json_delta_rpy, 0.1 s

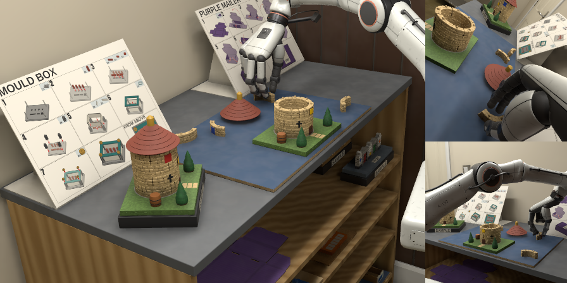R 666 -301 48, -1 0 -100, 32 95 0, 25, tips 21 43 177, 34 89 179, 9 90 178, -14 57 94, -30 56 84. Base. Camera 31 1316 708, 41 -80 -43, -90 -43 -6

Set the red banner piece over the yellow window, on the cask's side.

{"arm": {"position": {"x": 0.5, "y": 0.6, "z": -3.9}, "rotation": {"roll": 0.1, "pitch": -0.5, "yaw": 0.0}, "grip": 0.12, "thumb": {"thumb_x": -0.4, "thumb_y": 2.5, "thumb_z": 0.0}, "index": {"index_x": 0.1, "index_y": -3.5, "index_z": 0.1}, "middle": {"middle_x": 0.0, "middle_y": -2.6, "middle_z": 0.1}}}
